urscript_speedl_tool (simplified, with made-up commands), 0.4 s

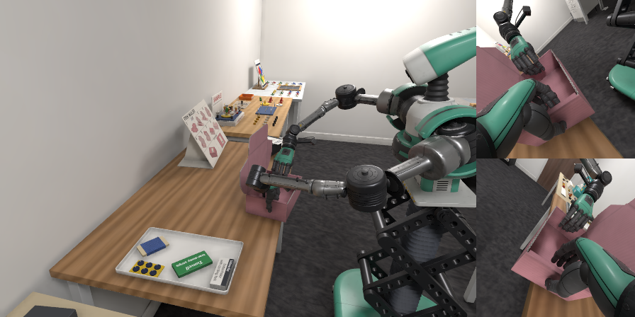R 210 599 1145, -7 99 -14, -40 -15 -90, 32, tips 15 23 125, 21 70 126, 4 70 125, -12 70 121, -27 73 109. L 135 606 951, 8 99 13, -43 16 -89, 34, tips 15 -21 124, 21 -70 125, 4 -70 125, -12 -71 121, -28 -73 109. Base. Camera 1437, 0 40 92, 100 -1 0

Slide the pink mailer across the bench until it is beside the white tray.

right: speedl(in_tool([-0.059, -0.053, -0.011, 0.01, 0.04, -0.29]), a=5)
right: rq_move(209)
right: set_thumb([0.000, 0.003, 0.000])
right: set_index([0.000, 0.000, 0.000])
right: set_middle([0.000, 0.000, 0.000])
right: set_ring([0.000, 0.000, 0.000])
right: set_little([0.000, 0.000, 0.000])
left: speedl(in_tool([-0.003, -0.056, 0.010, 0.01, -0.04, -0.27]), a=5)
left: rq_move(207)
left: set_thumb([0.000, -0.006, 0.000])
left: set_index([0.000, 0.000, 0.000])
left: set_middle([0.000, 0.000, 0.000])
left: set_ring([0.000, 0.000, 0.000])
left: set_little([0.000, 0.000, 0.000])
set_base([0.000, 0.000, 0.000])
